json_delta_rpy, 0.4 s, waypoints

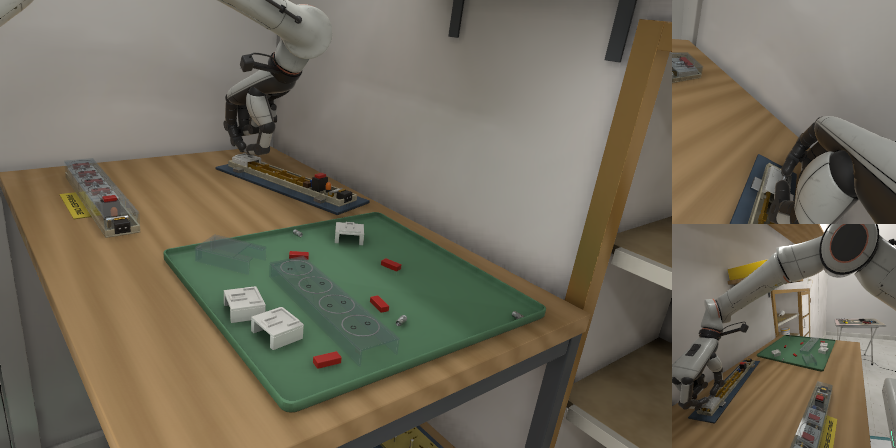R 670 282 38, 0 1 -100, -19 98 1, 1, tips 25 51 154, 26 83 156, 9 63 92, -14 60 82, -31 58 75. Camera 207 -762 365, 51 77 -38, 85 -53 8

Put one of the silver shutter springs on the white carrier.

{"arm": {"position": {"x": -0.1, "y": -0.3, "z": -6.7}, "rotation": {"roll": 0.0, "pitch": 0.0, "yaw": -0.2}, "grip": 0.00, "thumb": {"thumb_x": 0.1, "thumb_y": 3.0, "thumb_z": -1.2}, "index": {"index_x": 0.1, "index_y": -2.5, "index_z": -1.4}, "middle": {"middle_x": 0.0, "middle_y": 0.0, "middle_z": -0.1}, "ring": {"ring_x": -0.1, "ring_y": 0.2, "ring_z": -0.4}, "little": {"little_x": 1.2, "little_y": 0.2, "little_z": 0.8}}}
